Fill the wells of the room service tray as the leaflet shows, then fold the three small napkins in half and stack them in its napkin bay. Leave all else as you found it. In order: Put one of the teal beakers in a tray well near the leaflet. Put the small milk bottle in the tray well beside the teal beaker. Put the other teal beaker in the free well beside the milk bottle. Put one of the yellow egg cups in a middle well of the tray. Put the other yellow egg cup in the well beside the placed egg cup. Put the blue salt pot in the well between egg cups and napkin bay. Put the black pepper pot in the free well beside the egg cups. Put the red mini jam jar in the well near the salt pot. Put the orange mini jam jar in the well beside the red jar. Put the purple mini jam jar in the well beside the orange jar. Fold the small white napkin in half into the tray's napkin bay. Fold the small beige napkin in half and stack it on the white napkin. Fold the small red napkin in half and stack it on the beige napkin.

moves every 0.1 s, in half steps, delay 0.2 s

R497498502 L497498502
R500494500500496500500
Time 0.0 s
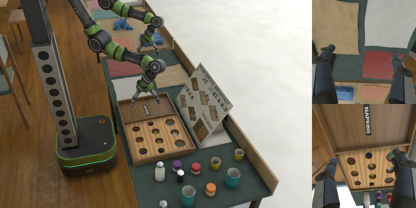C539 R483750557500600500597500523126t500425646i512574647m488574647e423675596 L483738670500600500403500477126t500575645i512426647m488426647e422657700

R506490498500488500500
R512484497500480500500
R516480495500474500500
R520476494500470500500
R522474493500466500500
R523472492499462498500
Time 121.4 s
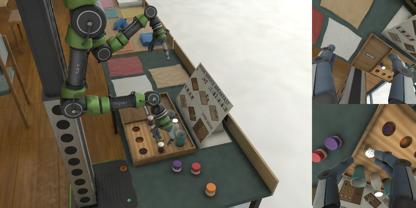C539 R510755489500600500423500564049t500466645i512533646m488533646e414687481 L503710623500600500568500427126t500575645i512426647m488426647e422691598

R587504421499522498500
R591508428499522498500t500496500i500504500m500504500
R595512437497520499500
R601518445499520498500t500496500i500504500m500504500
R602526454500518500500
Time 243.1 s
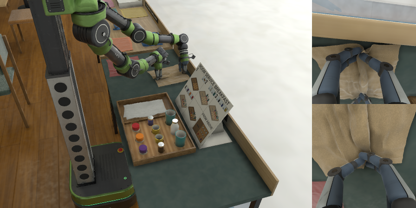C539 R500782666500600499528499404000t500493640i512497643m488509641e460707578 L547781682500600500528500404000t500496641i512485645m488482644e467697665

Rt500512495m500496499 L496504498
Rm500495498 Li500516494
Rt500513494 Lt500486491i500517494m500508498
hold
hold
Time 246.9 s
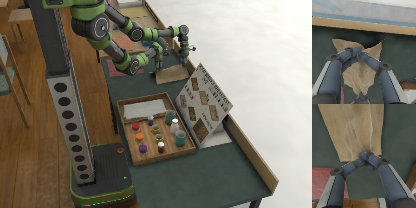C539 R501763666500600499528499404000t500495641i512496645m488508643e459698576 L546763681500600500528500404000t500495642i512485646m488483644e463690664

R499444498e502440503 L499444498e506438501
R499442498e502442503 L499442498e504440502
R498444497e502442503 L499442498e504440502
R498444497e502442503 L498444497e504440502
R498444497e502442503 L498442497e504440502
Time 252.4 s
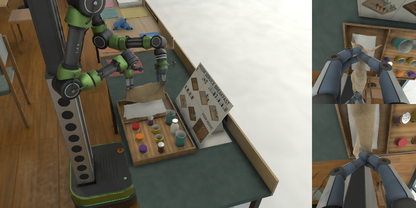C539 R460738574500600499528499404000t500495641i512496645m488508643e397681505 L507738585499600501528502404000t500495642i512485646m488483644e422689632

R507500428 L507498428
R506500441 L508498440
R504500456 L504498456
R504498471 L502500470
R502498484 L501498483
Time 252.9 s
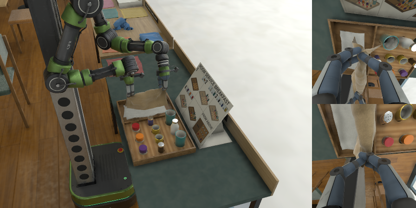C539 R462738560500600499528499404000t500495641i512496645m488508643e386679514 L509738570499600501528502404000t500495642i512485646m488483644e428688627

hold
hold
R497500499
hold
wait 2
L497500502
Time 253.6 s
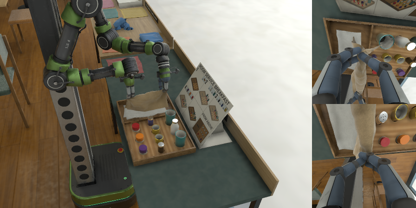C539 R462738558500600498528498404000t500495641i512496645m488508643e385678516 L509738569499600501528501404000t500495642i512485646m488483644e429687626

R498500504 L496500505
hold
hold
hold
hold
hold
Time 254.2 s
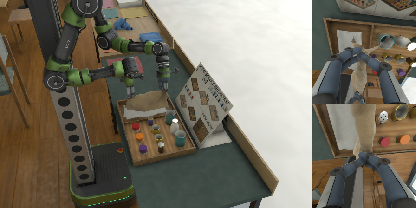C539 R462739558500600498528498404000t500495641i512496645m488508643e385678516 L509739569499600501528501404000t500495642i512485646m488483644e428687626

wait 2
R498502501 L499502503
R497506502 L498504504
R498512504 L498510504
R496516505 L496516505
R498522504 L498524504
R497524499 L498526501
R502522492 L500522493
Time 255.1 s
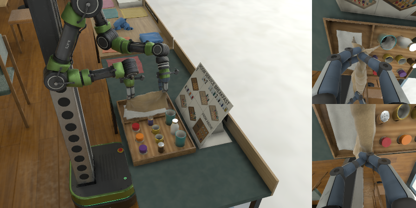C539 R462742559500600498528498404000t500495641i512496645m488508643e386679515 L509742570499600501528501404000t500495642i512485646m488483644e428687626

R502516482 L503516483
R505510475 L505510475
R507506471 L506506469
R506504469 L506504469
R506504469 L506502469
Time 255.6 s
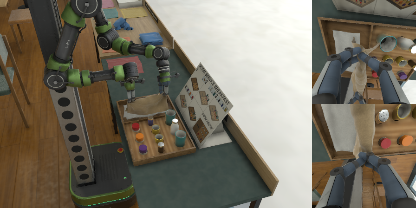C539 R463745555500600498528499404000t500495641i512496645m488508643e384679520 L510745566499600501527501404000t500495642i512485646m488483644e430687624

R506506469 L507504471
R506510472 L506508472
R504512478 L504512478
R503514486 L503514486
R502512492 L500512493
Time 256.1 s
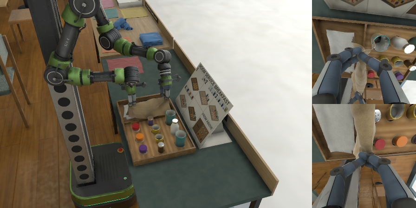C539 R465746549500600499528499404000t500495641i512496645m488508643e384679527 L512746560499600501528501404000t500495642i512485646m488483644e433685621

L499508496
R499504498
hold
hold
hold
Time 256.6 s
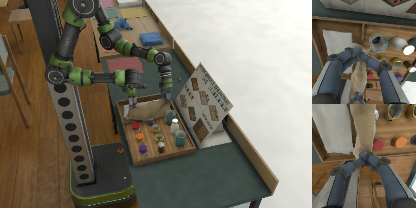C539 R465748548500600498528498404000t500495641i512496645m488508643e385680529 L512748559499600501528501404000t500495642i512485646m488483644e434685620

hold
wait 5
R497502502 L497502502
R498506504 L498506504
R494514506 L497512507
R495518511 L495518511
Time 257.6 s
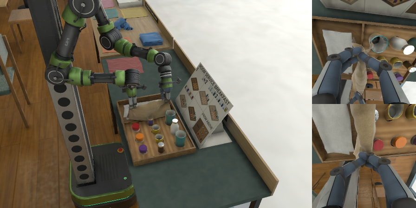C539 R465748548500600498528498404000t500495641i512496645m488508643e385680528 L512748559499600501528501404000t500495642i512485646m488483644e434685621

R492520517 L492520517
R491520526 L491520526
R489516531 L489516531
R487512535 L488512537
R487510538 L488510537
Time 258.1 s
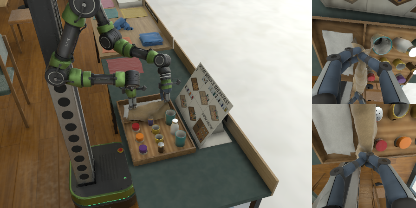C539 R465752551500600498528498404000t500495641i512496645m488508643e385680524 L511752562499600501528501404000t500495642i512485646m488483644e432686622

R487510538 L487510538
R488512537 L487512538
R488512537 L488512537
R488514537 L489514534
R487516535 L489516534
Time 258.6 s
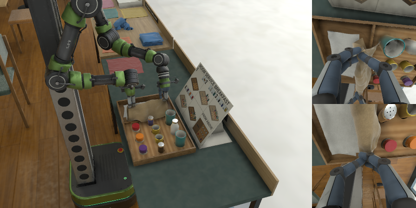C539 R462754558500600498528498404000t500495641i512496645m488508643e387680516 L509754569499600501528501404000t500495642i512485646m488483644e428687626

R489518534 L489518534
R489518534 L489518534
R489518534 L489518534
R489518534502500499500 L489518534
R489520531 L488520532
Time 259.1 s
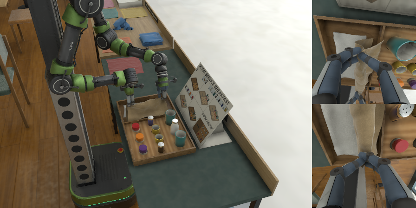C539 R460758566500600498528498404000t500495641i512496645m488508643e392681509 L507758577499600501527501404000t500495642i512485646m488483644e425688629

R489522531 L488522532
R488524529 L491522530
R490524528 L491524530
R490526528 L492526527
R492526527 L489528527
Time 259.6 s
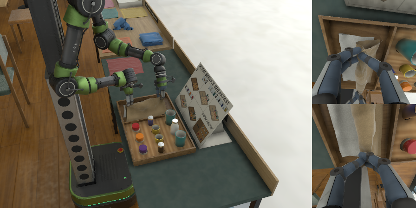C539 R459762571500600498528498404000t500495641i512496645m488508643e398682506 L506762583500600501528501404000t500495642i512485646m488483644e423689631

R491528526 L489528527
R491528526 L491528526
R491528526 L491528526502500499500
R492526527 L492528524
R491524523 L491524523
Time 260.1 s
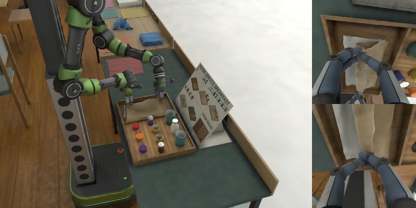C539 R457768577500600498528498404000t500495641i512496645m488508643e403683505 L504768588499600501527501404000t500495642i512485646m488483644e421690633

R493520519 L493520519
R494516513 L493514514
L495510511
R496506505
hold
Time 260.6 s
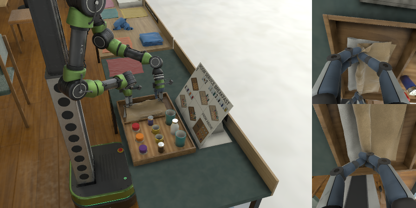C539 R456773581500600499528499404000t500495641i512496645m488508643e407685505 L503773592500600502528502404000t500495642i512485646m488483644e420690633

hold
hold
R497500502 L498502501
R496504505 L498504504
R496508508 L496508508
R495512511 L495512511
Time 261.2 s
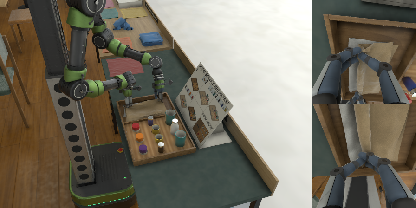C539 R456773581500600499528499404000t500495641i512496645m488508643e408685505 L503773592500600502528502404000t500495642i512485646m488483644e420690633

R495512511 L493512512
R497512509 L495510511
hold
hold
L498500501
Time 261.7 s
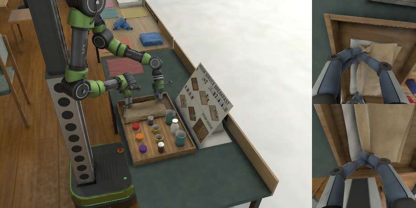C539 R455776583500600499528499404000t500495641i512496645m488508643e410686506 L502775594500600502528502404000t500495642i512485646m488483644e420690634

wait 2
Rt500510495i500490494m500496499 Lt500488492i500516493m500508497
Rt500499500i500504499m500503501 Lt500503499i500507497m500503500
Rt500486503i500515501m500511503 Lt500518503i500496500m500497502
Rt500482504i500520502m500514504 Lt500523503i500492500m500495502
Rt500484504i500517502m500512503 Lt500526503i500490501
Ri500515501 Lt500515502i500494501
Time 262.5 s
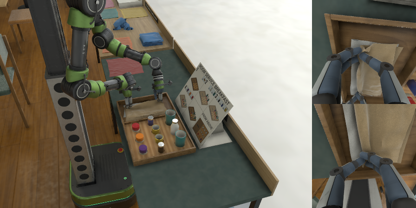C539 R455776583500600499528499404002t500489643i512504645m488513644e410686506 L502776594500600502528502404004t500505643i512485645m488482645e420690634

Lt500506501
Rm500501500
hold
hold
hold
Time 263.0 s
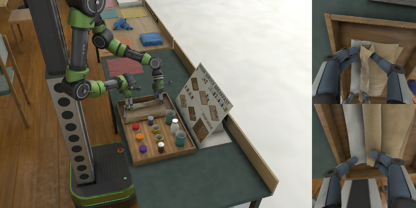C539 R455776583500600499528499404028t500477646i512522646m488522647e410686506 L502776594500600502528502404028t500523646i512478647m488478646e420690634

R498496504 L497496502
R496492508 L497492507
R496488512 L495488511
R494484516 L494484516
R494482516 L495482518
R493480519t500499500 L495480518t500501500m500499500
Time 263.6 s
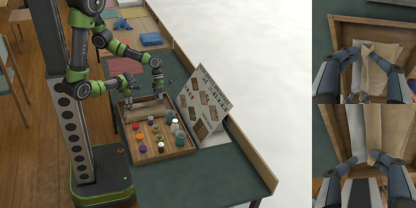C539 R455774585500600499528499404028t500477646i512522646m488522647e411686506 L502774596500600502528502404028t500523646i512478647m488478646e419690634

R493476519 L493476519
R493470519t500497500i500503500m500503500 L493470519t500503500i500497500m500497500
R493460519 L493460522
R493450522t500496500i500504500m500504500 L494450521t500504500i500496500m500496500
R493438522t500496500i500504500m500503500 L493438522t500504500i500497500m500496500
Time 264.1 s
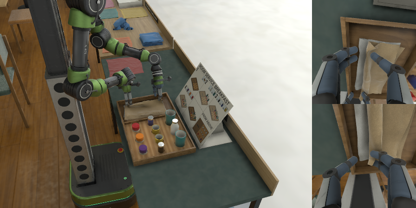C539 R454769588501600499528499404032t500475646i512524646m488524647e412686505 L501769599500600502528502404032t500525646i512476647m488476646e415691636

R492432524t500496500i500504500m500504500 L491432523i500497500m500496500
R493432522t500497500i500504500 L491432523t500503500i500496500m500496500
R492438520t500497500i500503500m500503500 L493438522t500503500m500497500
R494452516 L494452516
R495466511 L496466512
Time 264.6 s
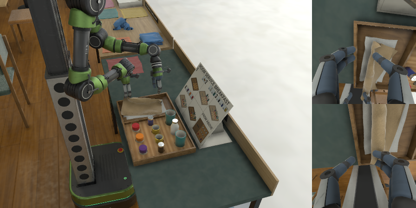C539 R453757593501600499528499404042t500470646i512529646m488529647e414686504 L500757604500600501528501404042t500530646i512471647m488471646e411691637

R497482507 L499480506i500499500
hold
hold
hold
hold
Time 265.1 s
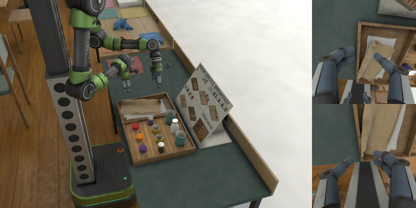C539 R453752594500600499528499404045t500468646i512530646m488530647e415686504 L500752605500600502528502404045t500531646i512470647m488470646e410691637

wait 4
R499502498501502502500 L498502497
R499506498503502501500i500501500m500501500 L498506494500502500500
R498516497506504501500 L498516489500504500500
R498526494508506502500t500499500i500502500 L499524484500506500500t500498500i500501500
R499534491511508502500m500501500 L498532479500508500500t500499500m500501500
R498540489514510503500t500498500m500501500 L499536474500510500500m500501500
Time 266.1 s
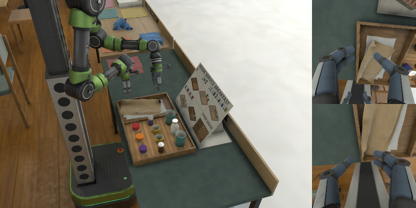C539 R453755594499600502525502403046t500468646i512531646m488531647e414686503 L500755604500600502526502403044t500531646i512470647m488470646e411691637

R501542490517512503500t500499500 L498538472500512500500i500501500
R499546491517512503500t500499500i500501500m500501500 L498540472499512498500t500499500
R501546490517512503500m500501500 L498540472499512498500i500501500m500501500
R498546489516510502500t500499500 L498540472499510498500
R499540491516510502500m500501500 L499536477500508500500
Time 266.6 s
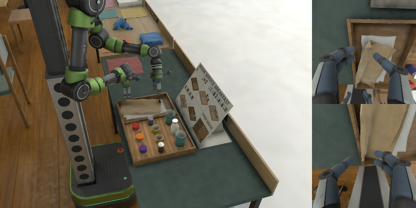C539 R453763592497599512518512402048t500467646i512532646m488532647e409684502 L500762599500600502519502402042t500530646i512471647m488471646e414691636

R499532491513508501500 L499530481500508500500t500499500
R498522494510506501500 L500520486i500501500
R498516497 L498512489
L498506494498502501500
hold
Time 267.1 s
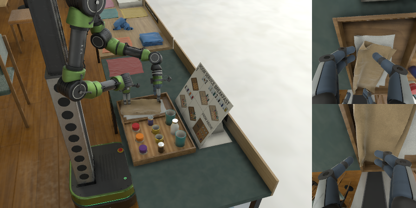C539 R453770591497598520513521403049t500466646i512532646m488532647e406684502 L500768594500600502513502401040t500529646i512472647m488471646e418690635

hold
L498500501
hold
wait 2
R497500499503498501500
R496504501506496501500 L498500501t500501500
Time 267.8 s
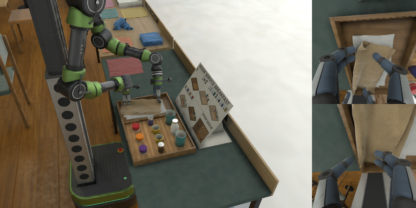C539 R453770591497598520513521403049t500466646i512532646m488532647e406684502 L500769594499600501513501401040t500529646i512472647m488471646e418690634

R494506499508492502500 L498502501
R492510498508490502500 L498504501i500499500m500499500
R492510498511488502500 L498504501
R490512499511486502500 L499504503t500502500i500498500
R491512501514486503500 L498506504m500499500
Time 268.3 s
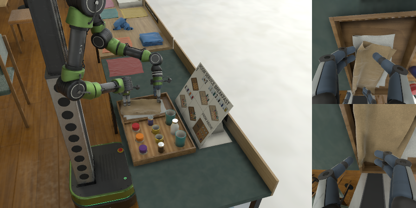C539 R452771591495597525518526405049t500466646i512532646m488532647e405684504 L500769594499600501513501401041t500530646i512471647m488471646e418690634

R489510502513486501500 L498508504m500499500
R492508506511490502500 L497510502
R491506508t500501500m500499500 L498512501
R493504512504496502500t500505499i500497500m500496499 L498510501
R494502513t500501500i500500501m500499500
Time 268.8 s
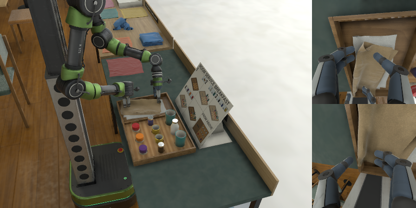C539 R450773592491594532525533409049t500466646i512532646m488532647e404684507 L500771595499600501513501401044t500531646i512470647m488470646e419690634

R494500516t500504500i500497500m500497500 L498504501
R493500514t500501500i500499500m500499500
R493500514t500503500i500498500m500498500 L500504500
R494500513t500500501m500499500 L499506498
R496498515t500501500i500499500 L499510498
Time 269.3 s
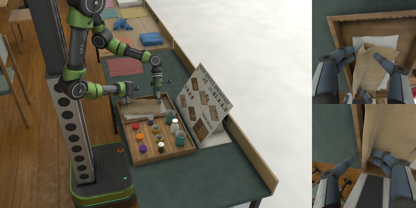C539 R449774594490594533526534410043t500470645i512530647m488529646e406685507 L500772595499600501513501401044t500531646i512470647m488470646e419690634

R496496515t500507498i500494499m500494499 L497510499
R494492513t500502499i500499500m500499500 L498510501
R495488511t500507498i500495499m500495499 L498510501
R496486508t500501501i500497500m500497500 L498508501
R498486504t500504500i500496500 L496508501
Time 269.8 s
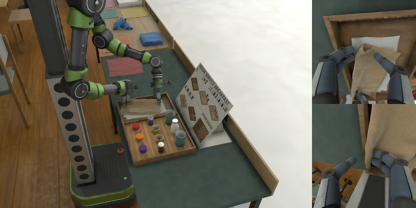C539 R449773597490594533526534410035t500475644i512527646m488526646e408685506 L500774595499600501513501401044t500531646i512470647m488470646e420690634

R497488502t500498502i500500501m500501501
R498492501t500501500i500499500m500499500
Rt500507498i500494499m500494499 L498502501
R498496501t500499500i500498500m500499500
Rt500498501 L500500500
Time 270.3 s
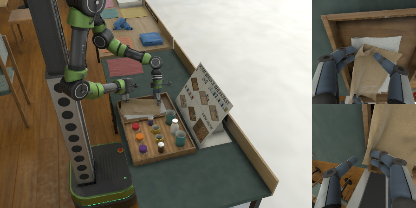C539 R448771598490594533526534410028t500478645i512523646m488523646e408685505 L500776595499600501513501401044t500531646i512470647m488470646e420690634

hold
Ri500501500
hold
Rt500502500i500499500m500499500 Lt500498500i500502500m500501500
R499500498t500505500i500495500m500496500 Lt500494500i500505500m500505500
R499502496t500506500 Li500505500
R500502493t500505500i500495500m500496500 Lt500494500i500505500m500505500
